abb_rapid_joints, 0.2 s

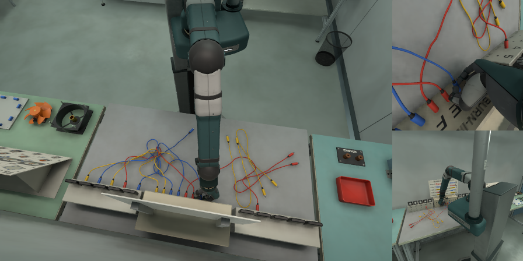R joints 7 74 74 11 -93, 679 -110 43, 24 -63 -74, 28 77 -58, 1, tips 20 34 106, 19 55 109, 7 45 63. Torso joints 867. Base. Camera 790 -131 943, -44 6 -90, 17 98 -1
MoveAbsJ [6.9,74.0,74.0,10.9,-92.8], vmax, fine, tool0;
g_MoveTo 0.8;
Set_thumb [19.6,34.4,105.8];
Set_index [19.1,55.4,108.8];
Set_middle [6.5,45.0,62.7];
Set_torso [867.3];
Set_base [0.0,0.0,0.0];

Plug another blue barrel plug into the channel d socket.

MoveAbsJ [6.8,73.3,75.2,10.4,-92.6], vmax, fine, tool0;
g_MoveTo 0.0;
Set_thumb [18.8,46.4,99.7];
Set_index [22.0,39.4,97.6];
Set_middle [6.5,45.1,62.6];
Set_base [0.2,0.0,0.0];
